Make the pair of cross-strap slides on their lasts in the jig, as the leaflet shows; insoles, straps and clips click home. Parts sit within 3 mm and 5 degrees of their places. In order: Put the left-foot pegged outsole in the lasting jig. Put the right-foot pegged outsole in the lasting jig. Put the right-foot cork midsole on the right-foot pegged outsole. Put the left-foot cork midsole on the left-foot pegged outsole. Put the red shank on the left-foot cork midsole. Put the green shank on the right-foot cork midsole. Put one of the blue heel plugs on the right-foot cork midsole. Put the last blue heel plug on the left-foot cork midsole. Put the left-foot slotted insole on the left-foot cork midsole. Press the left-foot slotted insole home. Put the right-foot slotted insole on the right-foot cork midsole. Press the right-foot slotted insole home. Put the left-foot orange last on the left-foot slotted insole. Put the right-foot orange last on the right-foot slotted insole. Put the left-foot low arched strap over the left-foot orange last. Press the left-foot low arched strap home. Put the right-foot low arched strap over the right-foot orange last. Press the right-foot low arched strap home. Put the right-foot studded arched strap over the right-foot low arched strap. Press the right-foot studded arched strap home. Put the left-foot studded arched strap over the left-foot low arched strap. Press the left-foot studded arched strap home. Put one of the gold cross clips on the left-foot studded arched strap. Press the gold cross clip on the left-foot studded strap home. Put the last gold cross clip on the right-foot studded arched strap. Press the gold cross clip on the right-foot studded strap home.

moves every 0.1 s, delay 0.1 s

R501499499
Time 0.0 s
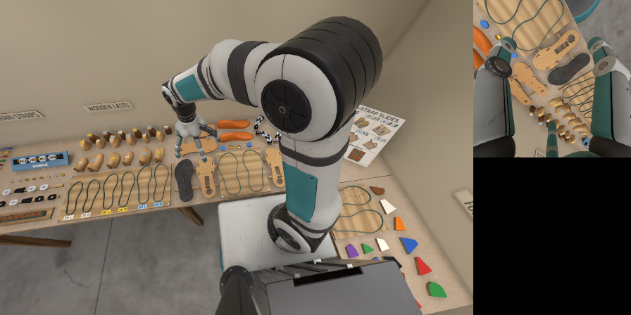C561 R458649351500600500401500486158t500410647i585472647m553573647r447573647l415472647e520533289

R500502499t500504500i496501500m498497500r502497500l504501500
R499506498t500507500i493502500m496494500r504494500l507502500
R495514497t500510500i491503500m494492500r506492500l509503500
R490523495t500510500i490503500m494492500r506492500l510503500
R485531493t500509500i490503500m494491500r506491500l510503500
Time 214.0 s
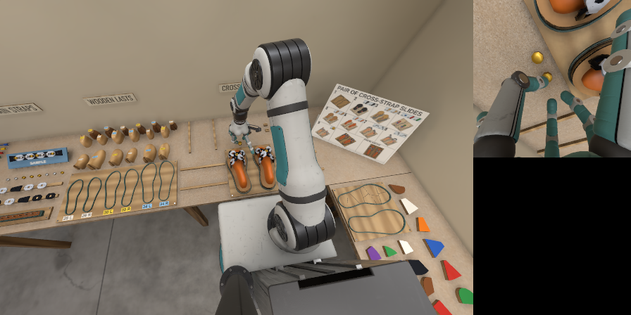C561 R504702392500600499403500474030t500477646i613463629m513519647r486518646l387463629e522559332

R501510502501503501500
R501504500
hold
R501499499
hold
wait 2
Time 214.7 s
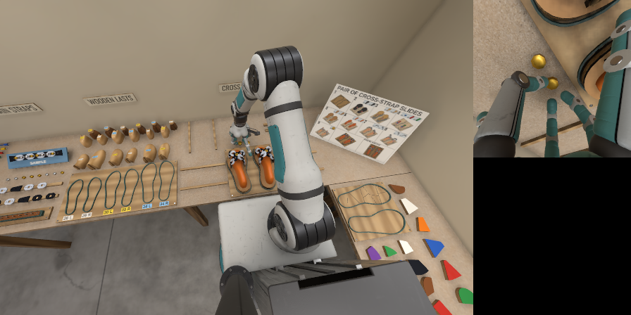C561 R504708394500600500402500481030t500477646i613463629m513519647r486518646l387463629e521563336

R501502499
R501506499
R501508500
R501508500
R501507499
R501505499
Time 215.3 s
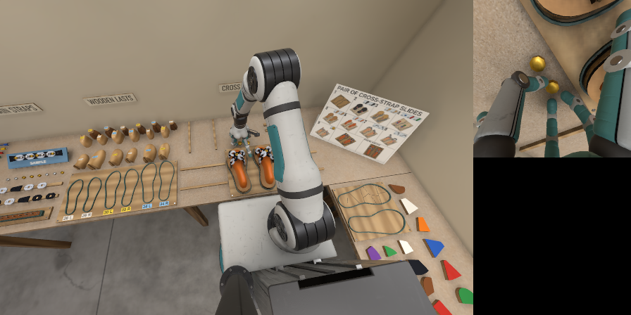C561 R504712394500600500402500481030t500477646i613463629m513519647r486518646l387463629e521565338

hold
R501501499
hold
Rm501501500
Rt500501500m499499500r501500500
R502501499t500504500m497496500r503497500
R503501498
R504501498t500504500r502496500
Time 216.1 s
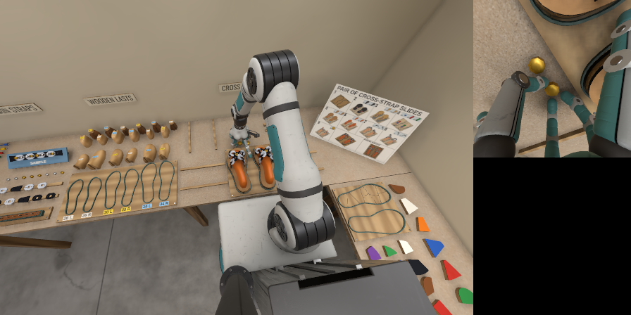C561 R504713394500600500402500481028t500478646i613463629m513518646r487518646l387463629e520566339

Rt500504500m498496500r502496500
Rt500499500m501500500r503496500
hold
Rt500501499m500498499r501500499
Rt500506498i498501502m497496498r501498498l502501502
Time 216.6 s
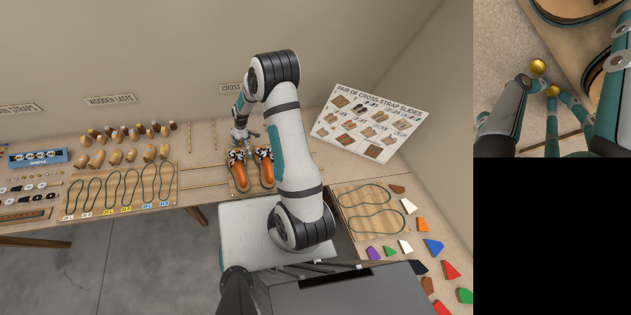C561 R505713394499600500402500481021t500480646i613463629m511516647r490513647l387463629e521566338

Ri495502504l505501504
Ri494502505l506502505
Ri494502505m498496499l506502505
Ri494502505l506502505
R501500498i494502505l506502505
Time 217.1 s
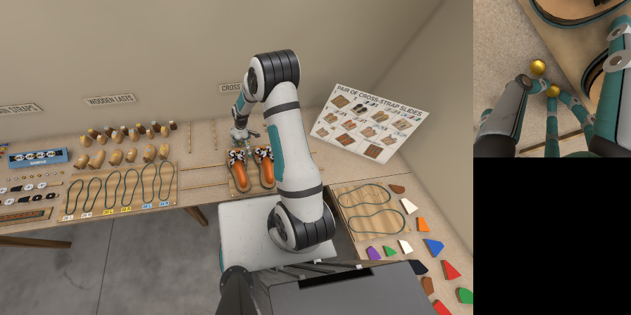C561 R505713394500600500402500481020t500482646i607465634m510516646r490513646l393465634e521566338

R501495498i494502504l505502504
R501488497
R501474493
R500462487i498501501m498495498r502498499
R498454480500501500500
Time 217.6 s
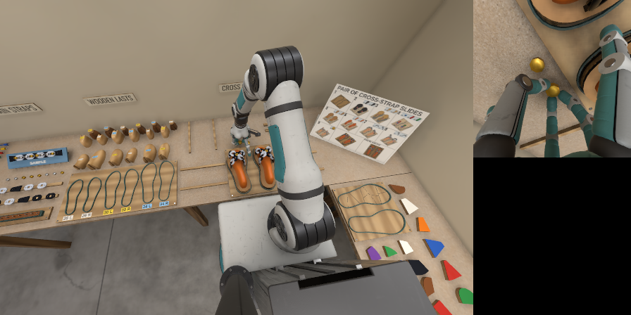C561 R505707392500600500402500481020t500482646i600468639m510516647r490513646l399467639e522562335

R497452474500502500500
R496456467500502500500
R496464462499502500500
R496477461499502500500
R496488464499502500500
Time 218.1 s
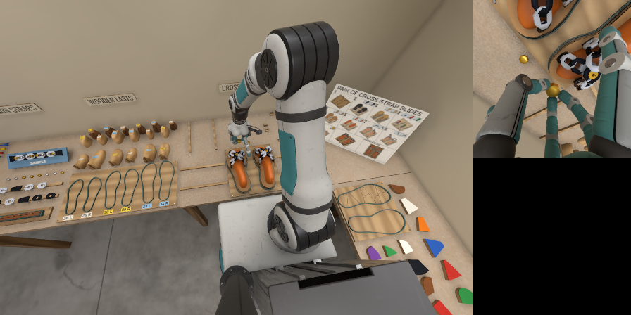C561 R502684378500600501401500484020t500482646i598469640m510515647r490513646l399467639e524543315

R497499470
R498507477500501500500
R499509484
R500507490
R501504495499500500500
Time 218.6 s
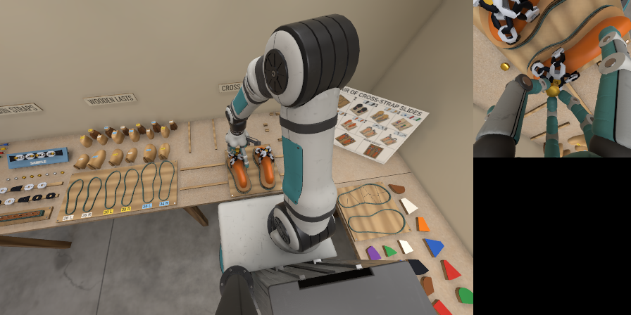C561 R500684363500600501401500486020t500482646i598469640m511515647r490513646l399467639e524539308

hold
hold
hold
R500500499500503500500
R500502499500504500500
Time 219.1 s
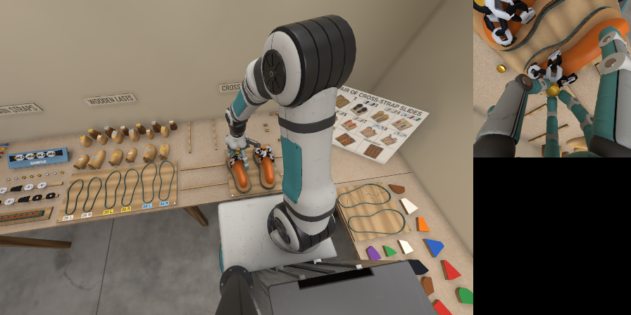C561 R500685362500600500401500486020t500482646i598469640m511515647r490513646l399467639e523539308

R500503499
R501504499501501501500
R501504499
R501503499500500500500
Rm497495497r501498499
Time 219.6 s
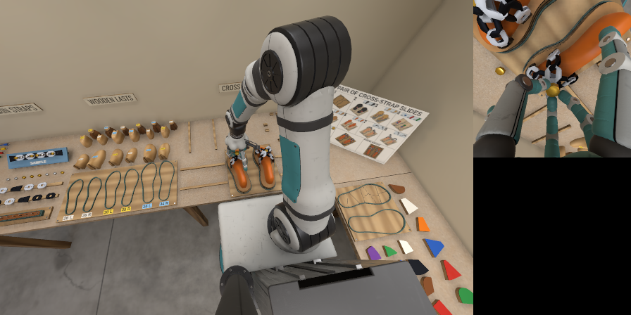C561 R500687362500600501400500490020t500482646i598469640m511515647r490513646l399467639e523540310

hold
hold
R501500499t500502499m499498499r500499500
R501500499500501500500t500501500m500500501r501500500
Rt500499500m501501500r500501500
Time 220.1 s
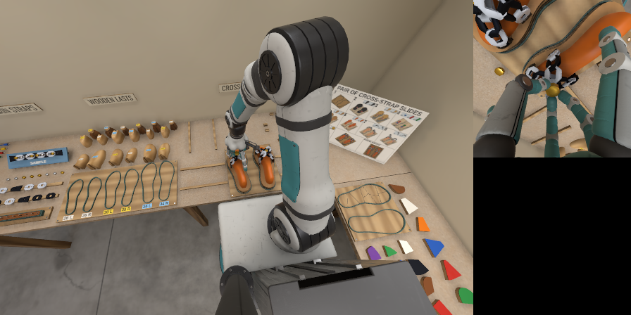C561 R500688362500600500400500490020t500481647i598469640m510515647r490513646l399467639e522540310

hold
Rt500499500m501501500r499501500
Rt500499500m501501500r499502500
R501494500t500495500i501500499m503504500r497505500l499500499
R501488499i507497495r496505500l494498495
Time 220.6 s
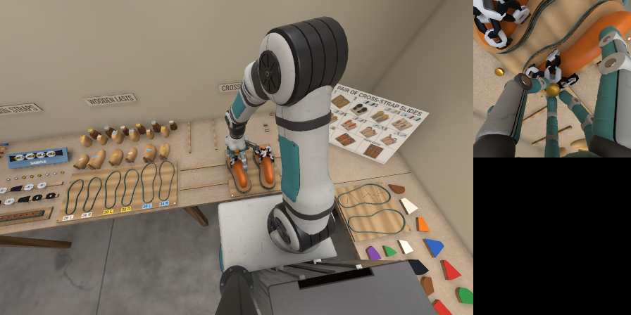C561 R500688362500600500400500491023t500480647i598469640m511517647r489515646l399467639e522540310

R499487498i510496493l491497493
R496490498m502501500l491497493
R492494498i508497494l494498494
R490498497i506498495
R491501497l498499498
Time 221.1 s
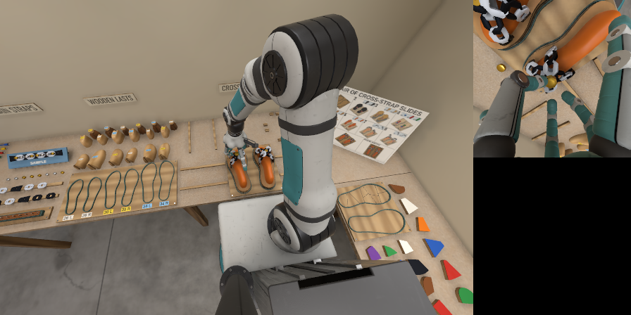C561 R497683362500600500400500491033t500475647i608465633m515520647r485520646l389464631e523538307

R494504498
R497508498
R499510499
R500508499
R500509499
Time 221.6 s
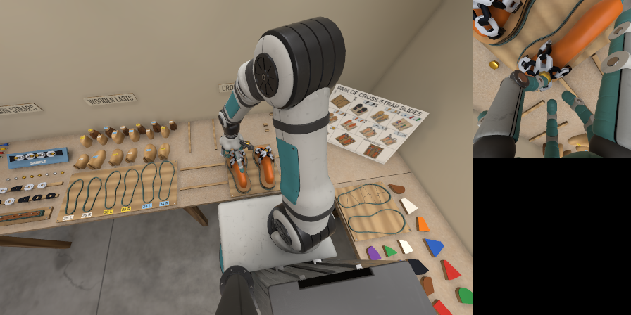C561 R494686361500600500400500491033t500476646i612463630m515520647r485520646l388464630e520540309

hold
hold
hold
R500501499t500501501m499499499r501499500
R500495499t500504499m496495497r503496498
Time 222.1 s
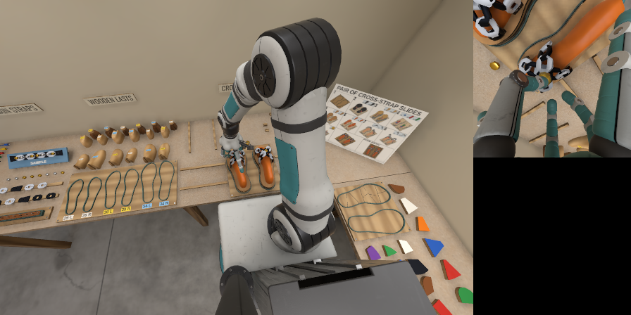C561 R494686361502600500400502491033t500476645i612463630m515520647r485520646l388464630e519540309

R502486501t500514493i497501502m491488493r508489494l503501502
R505480504500501501500t500521487i494502505m487483489r512483489l506502505
R511485513500504501500t500514492i492503507m491488493r509488493l508502507
R517497522500507501500t500488507i505498495m506509506r494508505l498499498
R523508534500511500500i510497491
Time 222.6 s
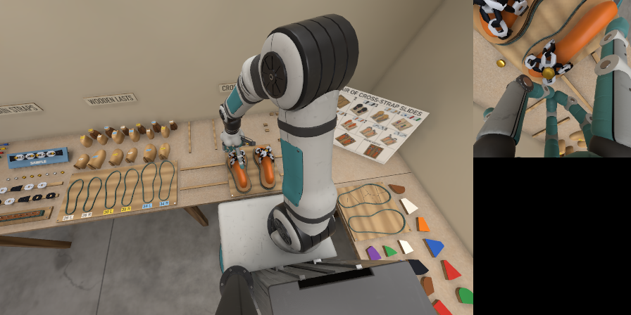C561 R496680364500600500400500494000t500494636i604466637m506506639r493506639l395466637e523538306

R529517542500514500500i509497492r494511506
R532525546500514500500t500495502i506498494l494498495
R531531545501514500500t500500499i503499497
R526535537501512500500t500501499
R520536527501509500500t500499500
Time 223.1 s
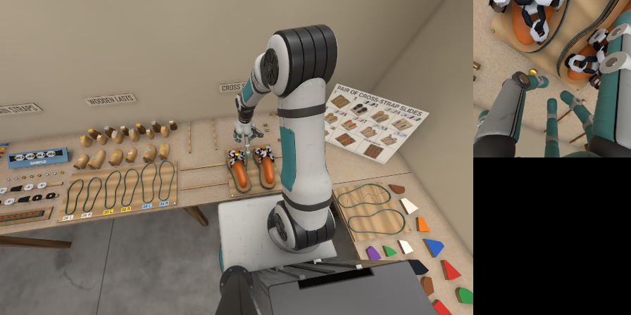C561 R511691386500600499402500518029t500477646i611464631m513518647r487518646l388464630e527549324

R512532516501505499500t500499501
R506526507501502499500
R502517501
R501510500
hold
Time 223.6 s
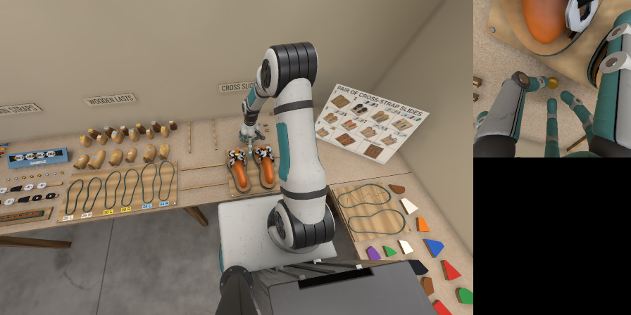C561 R517707394500600500404500527029t500477647i611464631m513519647r487518646l387463629e528561336

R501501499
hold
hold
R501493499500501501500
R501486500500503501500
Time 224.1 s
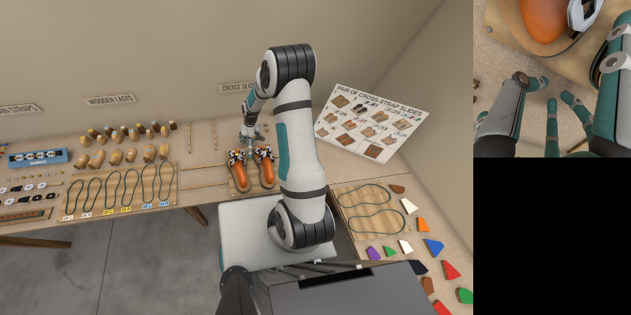C561 R517709394500600500404500527029t500477647i611464631m513519647r487518646l387463629e527562337

R504475502500508500500
R506468504500514500500
R508471506500523500500
R511480509500531500500
R513492512500537500500
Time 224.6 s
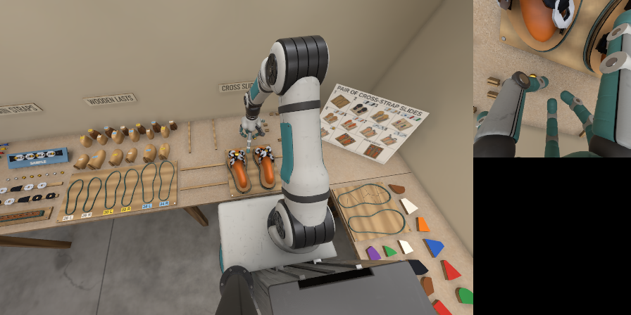C561 R519696396500600500412500548029t500477647i611464631m513519647r487518646l387463629e530555332

R515502513500541500500
R514513511500539500500
R512521509500534500500
R509525507500526500500
R507525505500518500500
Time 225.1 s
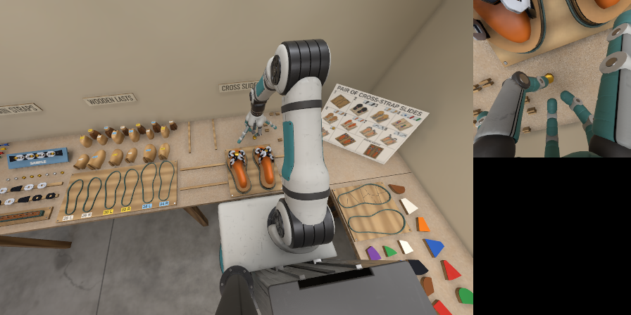C561 R525699403500600500464500593029t500477647i611464631m513519647r487518646l387463629e533560336

R504518503501510500500
R502511501501504500500
hold
hold
hold
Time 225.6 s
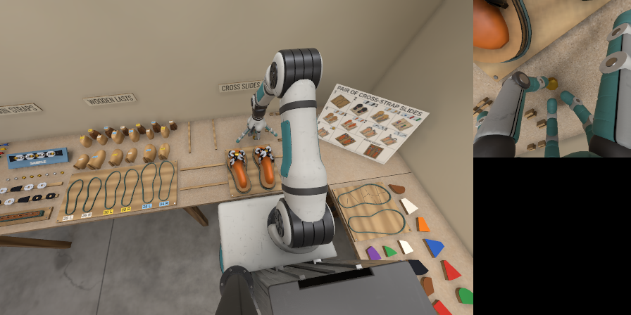C561 R527708404500600500482500598029t500477647i611464631m513519647r487518646l387463629e533566341

hold
R500503498
R500506497
R500507497
R501507498
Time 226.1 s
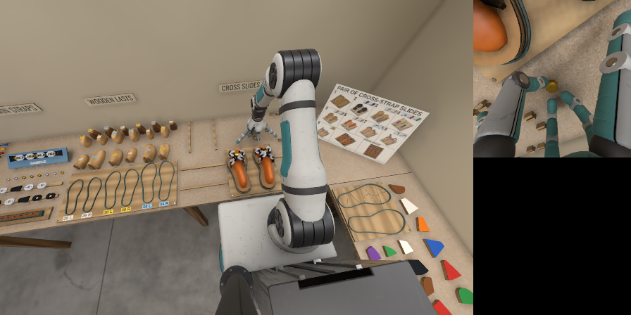C561 R527710404500600500482500598029t500477647i611464631m513519647r487518646l387463629e533567341

R501507499
R501506500
hold
hold
Rt500502500m499499500r501499500
Rt500505500m497496500r503496500
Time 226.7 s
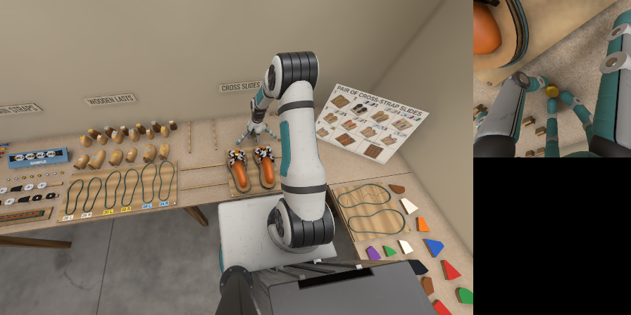C561 R527713404500600500481500598029t500477647i611464631m513518647r487518646l387463629e533569343

hold
Rt500505500m497496500r503496500
Rt500505500m497496500r503496500
Rt500502499i501500499m499498499r501499499
Rt500505497i499500501m497496497r503497497l503501503
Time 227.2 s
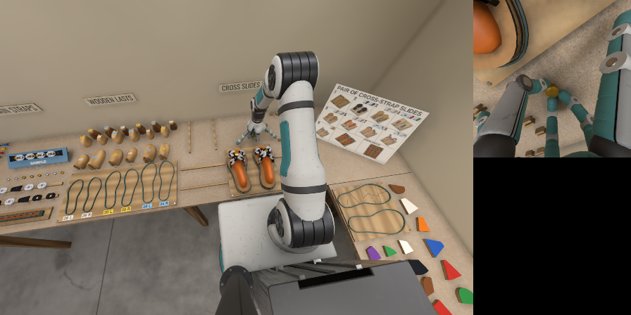C561 R527713404500600500481500598021t500482648i611464630m511515648r489515648l387463629e533569343

Ri497501503l505502505
Rt500506498i496501504m497496498r503495498l506502505
Ri496502504l505502504
hold
Ri497501502l505502504
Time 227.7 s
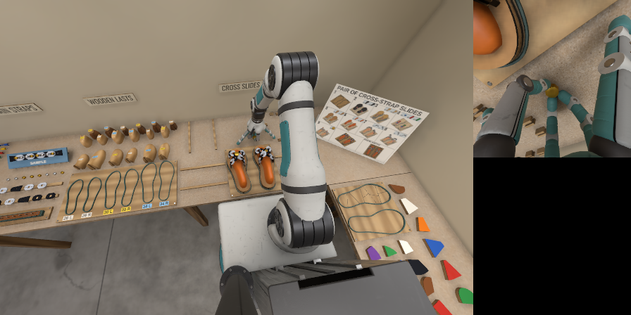C561 R527713404500600500481500598020t500482647i607465634m510515647r489514647l394466635e533569343

R501502499l506502504
R501501499
R501496498
R501488497t500505497l503501502
R503474493
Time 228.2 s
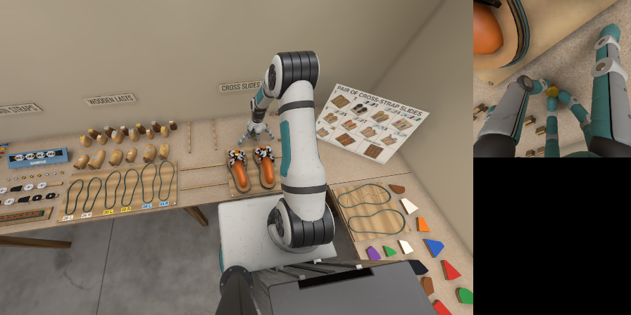C561 R527712404500600500481500598020t500482647i600468640m510515647r489514647l400468639e533568342

R505462488
R506455480
R508453474
R510458468499499500500
R512467463
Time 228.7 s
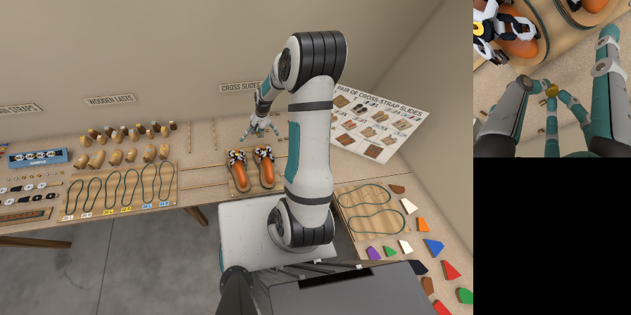C561 R530690394500600501481499598020t500482647i600468640m510515647r489514647l402468641e535552329

R513480460500499500500
R513490460500498500500
R511496463
R510499469
R508503475
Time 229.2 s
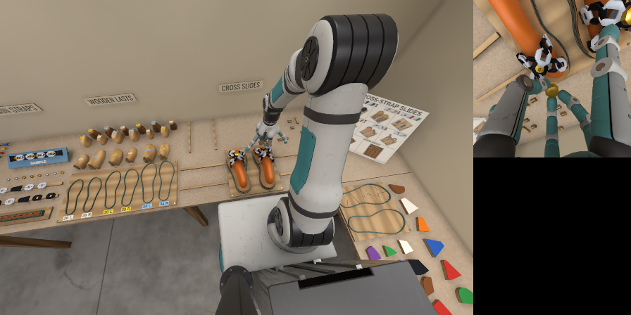C561 R536683374500600501479499598020t500482647i600468640m510515647r489514647l402468641e538539312

R506505481499499500500
R504505488
R502504494
Rr504496498
R501500498
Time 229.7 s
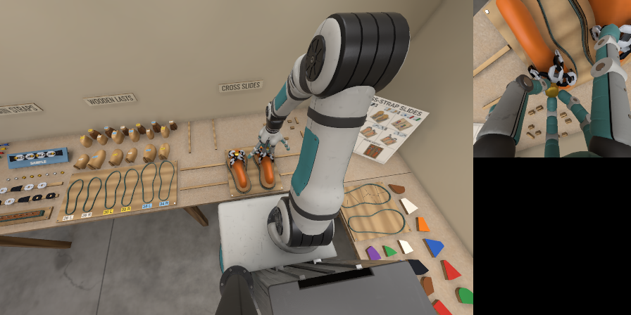C561 R538685367500600500478500598020t500482647i600468640m510515647r489514647l402468641e539538310

hold
hold
R501500500
R501501500501501500500
R501503500
R500504499
